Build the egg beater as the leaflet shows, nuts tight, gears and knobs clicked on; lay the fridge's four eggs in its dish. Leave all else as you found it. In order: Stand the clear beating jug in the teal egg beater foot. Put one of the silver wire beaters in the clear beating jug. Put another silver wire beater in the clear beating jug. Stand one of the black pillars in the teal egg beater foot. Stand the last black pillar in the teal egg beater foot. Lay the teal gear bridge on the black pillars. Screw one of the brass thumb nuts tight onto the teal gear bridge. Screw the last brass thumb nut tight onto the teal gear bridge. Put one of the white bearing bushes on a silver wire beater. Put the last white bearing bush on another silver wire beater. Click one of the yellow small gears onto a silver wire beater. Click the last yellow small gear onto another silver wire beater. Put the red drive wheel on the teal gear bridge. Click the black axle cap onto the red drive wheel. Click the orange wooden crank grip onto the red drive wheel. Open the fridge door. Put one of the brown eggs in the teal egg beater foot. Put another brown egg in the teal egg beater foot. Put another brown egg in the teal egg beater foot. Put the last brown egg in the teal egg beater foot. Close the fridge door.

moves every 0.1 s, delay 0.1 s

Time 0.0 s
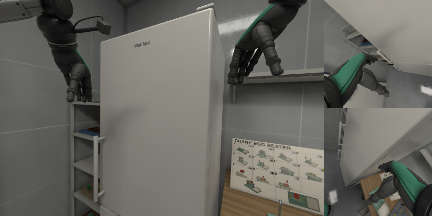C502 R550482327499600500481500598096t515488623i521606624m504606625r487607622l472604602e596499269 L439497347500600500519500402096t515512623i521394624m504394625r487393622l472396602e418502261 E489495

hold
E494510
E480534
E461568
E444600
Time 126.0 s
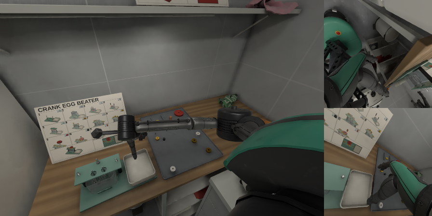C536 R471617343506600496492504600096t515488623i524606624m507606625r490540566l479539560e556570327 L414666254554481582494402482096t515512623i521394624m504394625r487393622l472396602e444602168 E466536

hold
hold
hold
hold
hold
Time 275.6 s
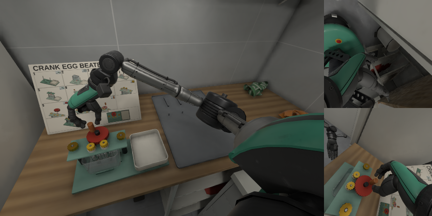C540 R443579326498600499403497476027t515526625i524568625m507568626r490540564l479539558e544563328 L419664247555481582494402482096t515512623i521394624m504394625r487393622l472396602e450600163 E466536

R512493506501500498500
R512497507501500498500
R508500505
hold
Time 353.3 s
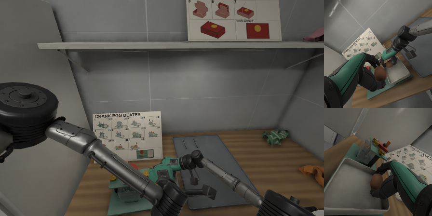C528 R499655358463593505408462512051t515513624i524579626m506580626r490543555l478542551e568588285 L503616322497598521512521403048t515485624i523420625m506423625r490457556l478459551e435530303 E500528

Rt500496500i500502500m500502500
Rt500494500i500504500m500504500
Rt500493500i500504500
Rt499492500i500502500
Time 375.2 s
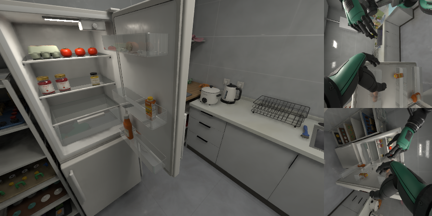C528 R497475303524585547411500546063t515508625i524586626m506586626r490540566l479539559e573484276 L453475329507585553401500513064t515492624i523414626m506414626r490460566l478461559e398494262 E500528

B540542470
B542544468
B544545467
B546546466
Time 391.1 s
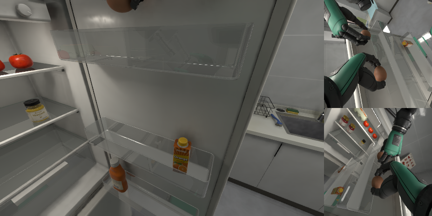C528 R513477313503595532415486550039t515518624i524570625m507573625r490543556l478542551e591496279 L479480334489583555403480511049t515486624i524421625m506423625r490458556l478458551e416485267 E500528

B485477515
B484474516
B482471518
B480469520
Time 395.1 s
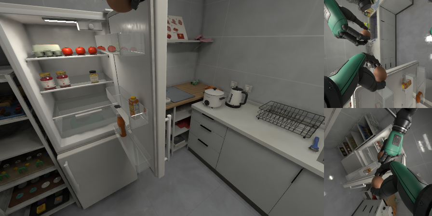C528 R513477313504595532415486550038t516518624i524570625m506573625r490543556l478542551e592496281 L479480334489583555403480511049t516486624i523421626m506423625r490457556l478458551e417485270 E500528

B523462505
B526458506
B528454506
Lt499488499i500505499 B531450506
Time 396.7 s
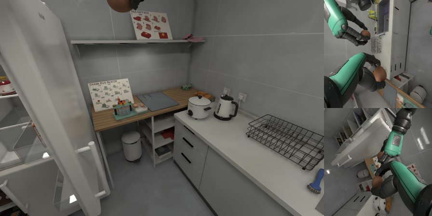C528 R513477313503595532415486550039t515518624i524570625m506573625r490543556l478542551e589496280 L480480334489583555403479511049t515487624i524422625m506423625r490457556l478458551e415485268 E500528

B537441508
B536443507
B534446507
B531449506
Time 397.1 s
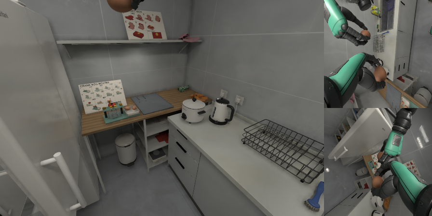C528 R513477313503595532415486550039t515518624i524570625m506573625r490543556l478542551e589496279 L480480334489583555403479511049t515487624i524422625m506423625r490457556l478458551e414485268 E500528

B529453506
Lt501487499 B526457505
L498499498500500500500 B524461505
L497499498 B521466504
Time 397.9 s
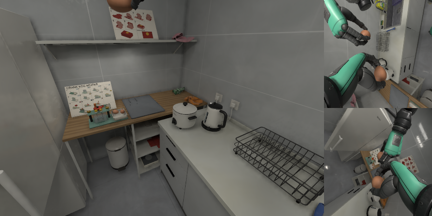C528 R513477313503595532415486550039t515518624i524570625m506573625r490543556l478542551e589496280 L480480334488583555403479511049t515486625i524421625m506423625r490457556l478458551e415485268 E500528

B505492501
hold
hold
hold
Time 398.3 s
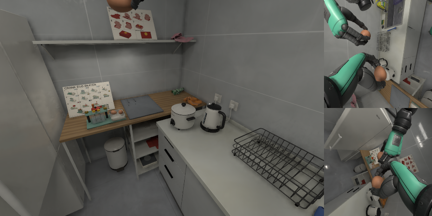C528 R513477313503595532415486550039t515518625i523570625m507573625r490543556l478542551e589496279 L480480334488583555403479511049t515486625i524421625m506423625r490457556l478458551e414485268 E500528

hold
hold
hold
hold
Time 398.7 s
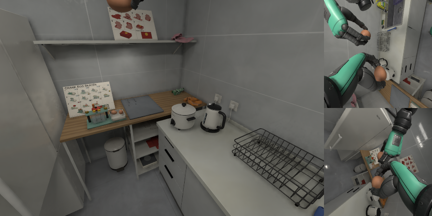C528 R513477313503595532415486550039t515518625i523570625m507573625r490543556l478542551e590496280 L479480334489583555403479511049t515486625i524421625m506423625r490457556l478458551e415485269 E500528

hold
hold
hold
R499513505500494499500 L496513498501497501500
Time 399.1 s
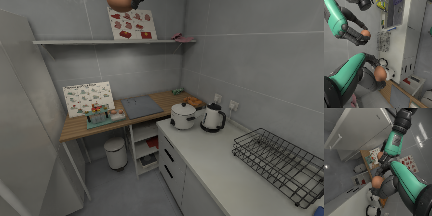C528 R513477313503595532415486550039t515518625i523570625m507573625r490543556l478542551e589496279 L480480334489583555403479511049t515486625i524421625m506423625r490457556l478458551e415485268 E500528

R500529511500488498500 L492529498503493502500
R500546517499482497500 L486544504506486502500e467512486
R500557520499478497500 L481551512509479501500e467513482
R501564520500476496500 L479555519511475500500e472513484
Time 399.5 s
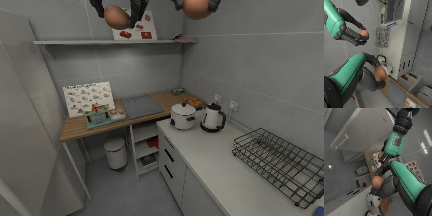C528 R513488317501595532408488537039t515518625i523570625m507573625r490543556l478542551e593504283 L476490334481580557403477500049t515486625i524421625m506423625r490457556l478458551e407488266 E500528

R502566518501475496500t500510499i500498500m499493498 L480555523511474498500e479512489
R503565517501475496500t500511499m499492498 L485552524511476496500e487508494
R504565517502475496500t500512498i500497499 L490550522510478495500e493505498
R504566517503476496500m500491497 L494548519508481495500e499503503
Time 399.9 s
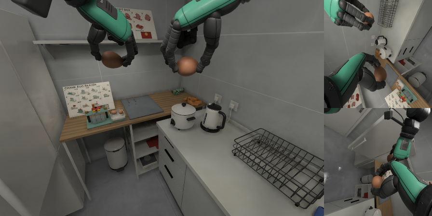C528 R513515325495595532400494503038t516518625i523570625m506573625r490543556l478542551e600523287 L467513343462572558409482462049t515486625i524421625m506423625r490457556l478458551e398493260 E500528

R504566517504475496500t500508499i500499500m500493498 L497547516507483494500e500508511
R504566517505475496500 L500547513506485494500e501512517
R504565518506475496500 L503547511505486493500t502488498i498506499
R503565518507475497500t499508499 L505548507504487492500
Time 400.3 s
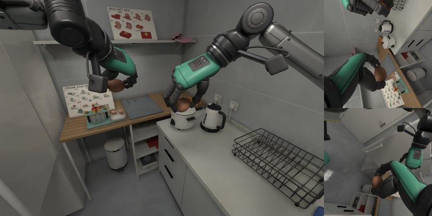C528 R514539332489593534404499471038t516518625i524570625m506573625r490543556l478542551e602538288 L465530349454569555419493441049t515486625i524421625m506423625r490457556l478458551e397496264 E500528

R502565517507475498500e495526502 L508548503503487491500
R501565517507476498500e493524502 L511550499502488491500
R501565517507476498500e489524504 L514552496502488490500
R499565517508476499500t500510499i499498500m500492498e486524505 L516553492501488488500t499487499
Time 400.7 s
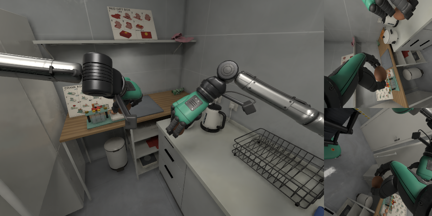C528 R515570340479590538423508437038t515518625i524570625m506573625r490543556l478542551e600550288 L468553352452573549433506426049t517487624i523421625m506423625r490457556l478458551e401500272 E500528

R498565517508477499500t500511498e485524504 L518555487500487486500
R498564517509478499500t500512498i499497499e483522505 L521556482498487485500
R498562517509480499500i500497499e482519505 L523555477497487484500
R498551515509484500500m500491497 L524553472495486483500
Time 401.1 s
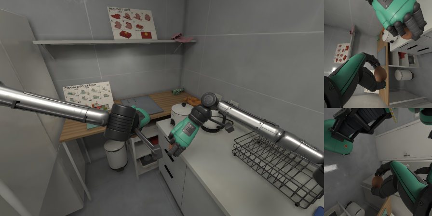C528 R514597348467586538447517417038t515518625i523569625m506573625r490543556l478542551e594560290 L476577346458581541450517415049t516487624i523421625m506423625r490457556l478458551e408507284 E500528

R499537512507488500500 L525550468494484482500e523529525
R500520506505494499500 L526547463492483481500e523530522
L526544460491482481500
R500499499501500500500 L525538460489480481500
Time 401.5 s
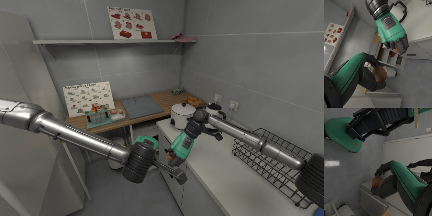C528 R513614353461583540463525411038t515518625i524569625m506573625r490543556l478542551e588565291 L487599333473593526474519405049t515487624i523421625m506423625r490457556l478458551e417518294 E500528

Rt500508499i500499500m500493498 L523532461488480482500
L519525466488482485500e513529508
L514519473490485488500e509520505
L507510485494491493500
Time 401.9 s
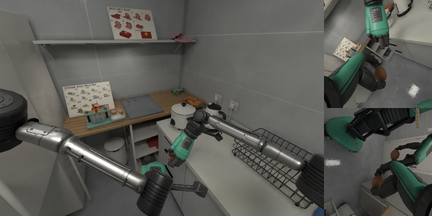C528 R513614353461583541463526411038t515518625i524569625m506573625r490543556l478542551e589565291 L497613316494600506505506400049t515487624i523421625m506423625r490457556l478458551e423533300 E500528

L503503494
hold
R500499500
Lt499488499i500505500
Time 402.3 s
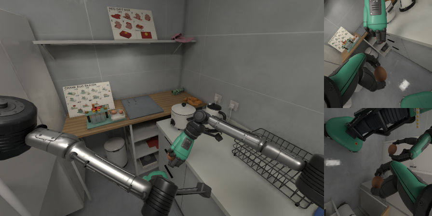C528 R513614353461583541463526411038t515518625i524569625m506573625r490543556l478542551e589565291 L500616312500600500513500401049t515487624i523421625m506423625r490457556l478458551e425536301 E500528

hold
hold
hold
L500499499
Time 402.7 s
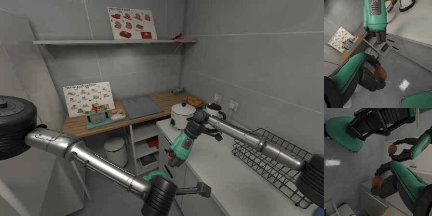C528 R513614353461583541463526411038t515518625i524569625m506573625r490543556l478542551e589565291 L500616312500600500513500401049t514487624i523422626m506423625r490457556l478458551e425536300 E500528

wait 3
L500500500
Lt501487498 B502501500
B505502501
B509503501
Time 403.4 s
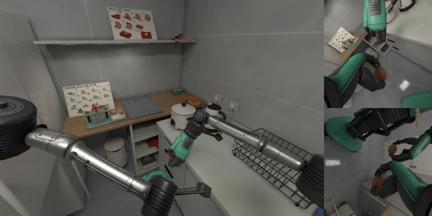C528 R513614353461583541463526411038t515518625i524569625m506573625r490543556l478542551e588565292 L500616312499600500513500401049t514486624i523421626m506423625r490457556l478458551e424536301 E500528

B512504502
B514505502
B516505502
B519506502
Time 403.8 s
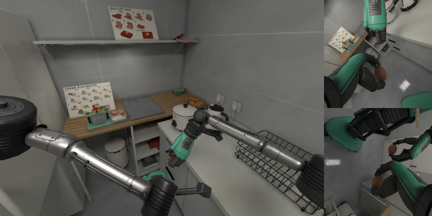C528 R513614353461583541463526411038t515518625i524569625m506573625r490543556l478542551e588565292 L500616312499600500513500401049t514486624i523421626m506423625r490457556l478458551e425536301 E500528

B522508503
Lt502488499 B524509503
B526509504
B529510504
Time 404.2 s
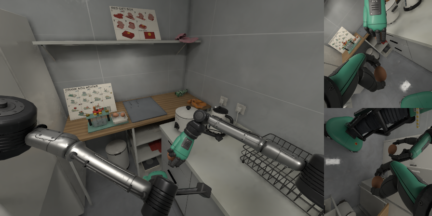C528 R513614353461583541463526411038t515518625i524569625m506573625r490543556l478542551e589565290 L500616312499600500513500401049t515486624i523421626m506423625r490457556l478458551e425536300 E500528

B531511504
B533511504
B535512505
B537513505
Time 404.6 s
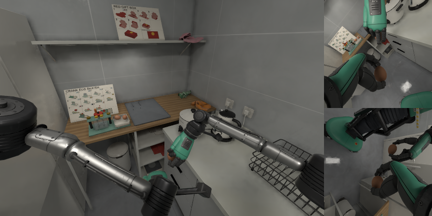C528 R513614353461583541463526411038t515518625i524569625m506573625r490543556l478542551e589565290 L500616312499600500513500401049t516487624i523421626m506423625r490457556l478458551e425536299 E500528

B538513505
B540513505
B541514506
B542515506
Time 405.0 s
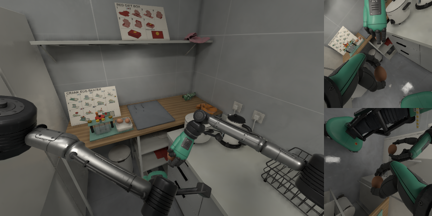C528 R513614353461583541463526411038t515518625i524569625m506573625r490543556l478542551e589565292 L500616312500600500513500401049t516487624i523421626m506423625r490457556l478458551e425536301 E500528

B542515506
B543515506
B544516506
B545516506
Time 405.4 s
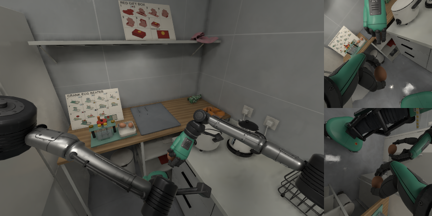C528 R513614353461583541463526411038t515518625i524569625m506573625r490543556l478542551e589565291 L500616312499600500513500401049t516487624i523421626m506423625r490457556l478458551e425536300 E500528

B545516506
Lt499488499 B545515506
B544515506
B544515506
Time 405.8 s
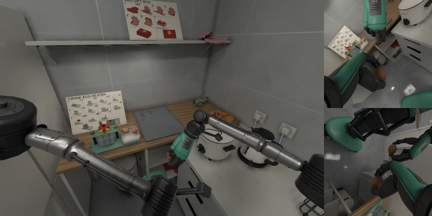C528 R513614353461583541463526411038t515518625i524569625m506573625r490543556l478542551e589565291 L500616312500600500513500401049t515487624i523421626m506423625r490457556l478458551e425536300 E500528

B543515506
B543515505
B541515505
B541514505
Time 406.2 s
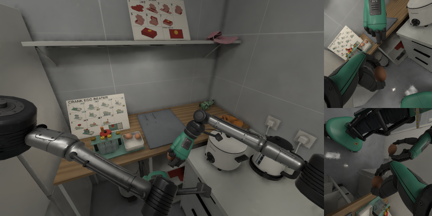C528 R513614353461583541463526411038t515518625i524569625m506573625r490543556l478542551e588565291 L500616312499600500513500401049t514487624i523421626m506423625r490457556l478458551e425536300 E500528

B539514506
Lt501487499 B538513505
B536513505
B535512505
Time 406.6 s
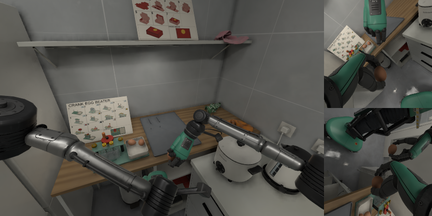C528 R513614353461583540463526411038t515518625i524569625m506573625r490543556l478542551e589565289 L500616312500600500513500401049t514486624i523421626m506423625r490457556l478458551e425536298 E500528

B533511505
B530510504
B528510503
B526510503
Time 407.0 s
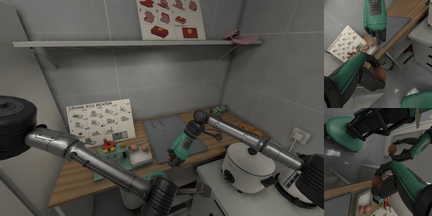C528 R513614353461583540463526411038t515518625i524569625m506573625r490543556l478542551e589565289 L500616312500600500513500401049t514486625i523421626m506423625r490457556l478458551e425536299 E500528

B524508503
B521507503
B519506503
B516506502
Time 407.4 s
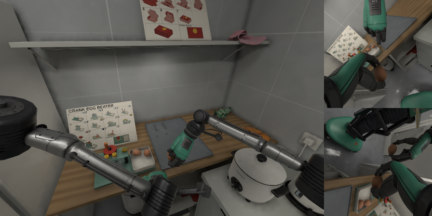C528 R513614353461583540463526411038t515518625i524569625m506573625r490543556l478542551e589565290 L500616312500600500513500401049t515486625i523421626m506423625r490457556l478458551e425536299 E500528

B513505502
Lt502488498 B510504501
B508502501
B505501501
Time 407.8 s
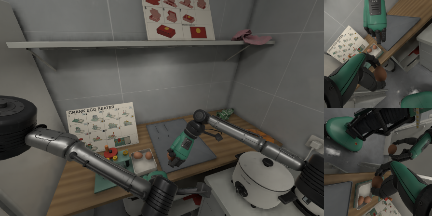C528 R513614353461583540463526411038t515518625i524569625m506573625r490543556l478542551e589565291 L500616312500600500513500401049t515486624i523421626m506423625r490457556l478458551e425536300 E500528

hold
B504500504
B510500510
B519499518
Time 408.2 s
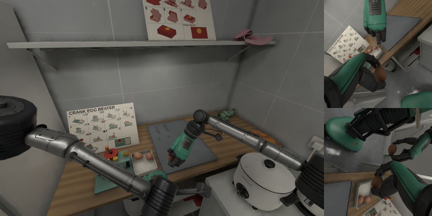C528 R513614353461582541463526411038t515518625i524569625m506573625r490543556l478542551e588565291 L500616312499600500513500401049t516486624i523421626m506423625r490457556l478458551e425536301 E500528

B525498525
B531498530
B535498534
B537498536
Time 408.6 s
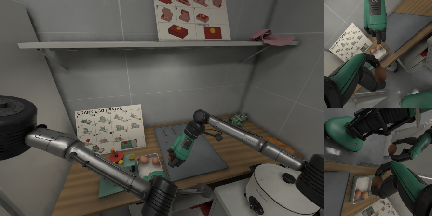C528 R513614353461583541463526411038t515518625i524569625m506573625r490543556l478542551e589565289 L500616312499600500513500401049t516486624i523421626m506423625r490457556l478458551e425536300 E500528

Lt500488499 B537498536
B535499535
B532499532
B527498527
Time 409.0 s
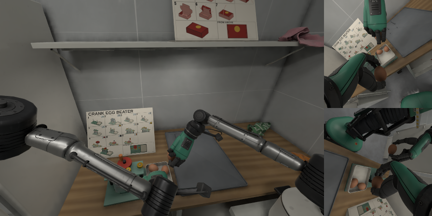C528 R513614353461583540463526411038t515518625i524569625m506573625r490543556l478542551e589565288 L500616312499600500513500401049t516487624i523421626m506423625r490457556l478458551e425536299 E500528

B521498521
B514499514
hold
hold
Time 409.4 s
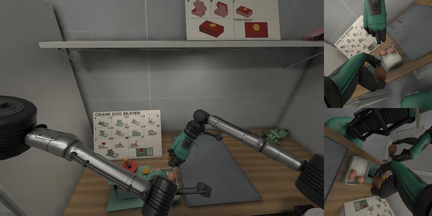C528 R513614353461583540463526411038t515518625i524569625m506573625r490543556l478542551e588565290 L500616312499600500513500401049t516487624i523421626m506423625r490457556l478458551e424536299 E500528

hold
hold
hold
hold
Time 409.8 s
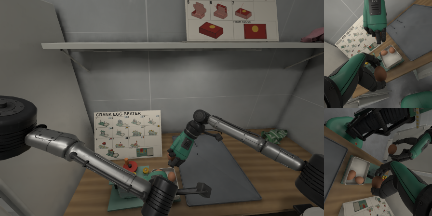C528 R513614353461583541463526411038t515518625i524569625m506573625r490543556l478542551e589565292 L500616313500600500513500401049t516487624i523421626m506423625r490457556l478458551e425536301 E500528

hold
Lt499488499m501507498
hold
hold
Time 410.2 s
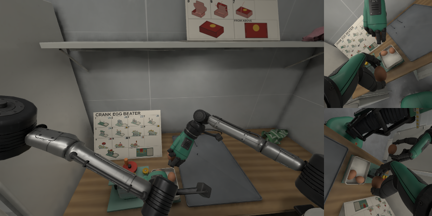C528 R513614353461583540463526411038t515518625i524569625m506573625r490543556l478542551e588565291 L500616312499600500513500401049t515487624i523421626m506423625r490457556l478458551e425536300 E500528

hold
R492509498499500501500
R484519495497500501500
R476529491496500501500
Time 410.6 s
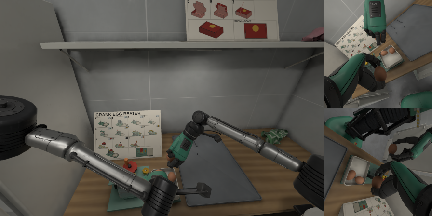C528 R512615353460583540463526411038t515518625i524569625m506573625r490543556l478542551e588566292 L500616312499600500513500401049t514487624i524422626m507423625r490457556l478458551e425536301 E500528

R472533490496500502500
R473538490496500502500
R478539492497501501500t500510498i499498499 Lt502487499m500506499
R487540495498501501500t500511498i499497499
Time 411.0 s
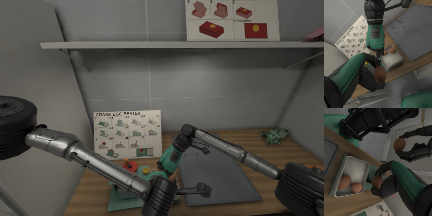C528 R500631348459584534462519409038t515518625i524569625m506573625r490543556l478542551e580572292 L500616312499600500513500401049t514487624i524422626m507423625r490457556l478458551e425536301 E500528

R495539497t500512498m500492498e485512498
R499536499e487509498
R500532500e488509498
R500528499
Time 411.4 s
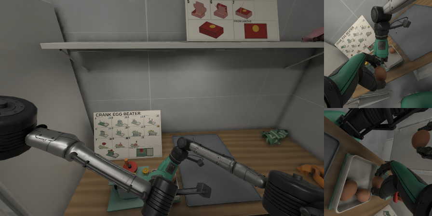C528 R498647348458584534462517409038t515518624i523569625m506573625r490543556l478542551e572578291 L500616312499600500513500401049t515486625i524421626m507423625r490457556l478458551e425536300 E500528

R500523499
R501516500
R501512500t500507499i500499500m500495499
R500506500t500502500m500498500
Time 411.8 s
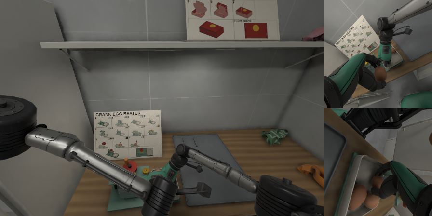C528 R498655347458584534462517409038t515518624i523569625m506573625r490543556l478542551e568581290 L500616312500600500513500401049t515486625i524421626m507423625r490457556l478458551e425536300 E500528

Rt500499500i500501500m500501500
Rt500499500
Rt500499500i500503500m500502500
Rt500498500i500503500m500503500
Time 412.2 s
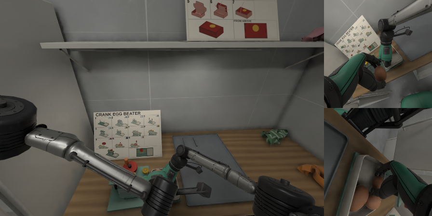C528 R498657348458584534461517409041t515516625i523570625m506574625r490543556l478542551e567581290 L500616312499600500513500401049t515486625i524421626m507423625r490457556l478458551e425536301 E500528

Rt500496500i500505500m500504500
Rt500498500i500505501
Ri500505501
hold
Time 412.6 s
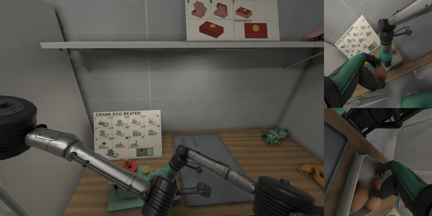C528 R498657348458584534461517409047t515513625i523573625m506578626r490543556l478542551e567581290 L500616312499600500513500401049t515486625i524421626m507423625r490457556l478458551e425536301 E500528

Ri501504500
Ri501504500
hold
hold
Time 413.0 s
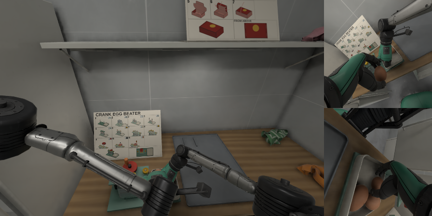C528 R498657348458584534461517409048t515514625i523575625m506579626r490543556l478542551e567581290 L500616312499600500513500401049t515486625i524421626m507423625r490457556l478458551e425536300 E500528

R500499500
R500490500
R500480500
R500471500i500501500r500498502l500499501
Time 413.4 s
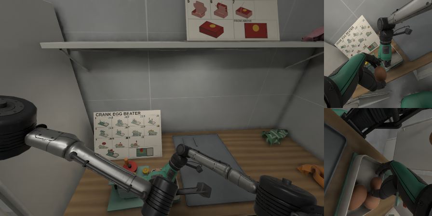C528 R498654348458584534462517409049t515514625i524577625m506579626r490543556l478542551e568581290 L500616312500600500513500401049t515486625i524421626m507423625r490457556l478458551e425536300 E500528

R501466500t500501500r500498506l501497503
R504457500r500500505l500499503e520484504
R510451499r500500503l501499505
R524457495r500500502
